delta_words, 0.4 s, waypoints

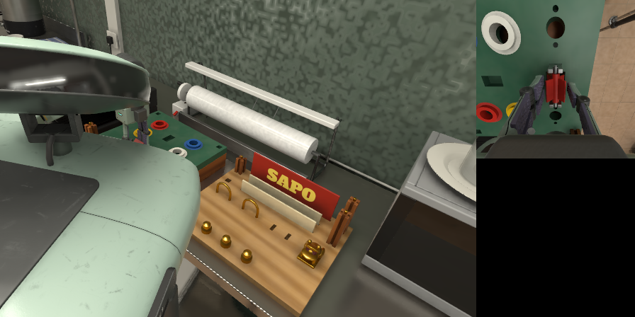R -264 577 819, 0 100 0, -61 0 -79, 42. Base. Camera 704, 6 59 80, 99 -11 0

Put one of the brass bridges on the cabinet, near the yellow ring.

R right 35 up 36 near 12 tipaway 0 close 22 B500500500
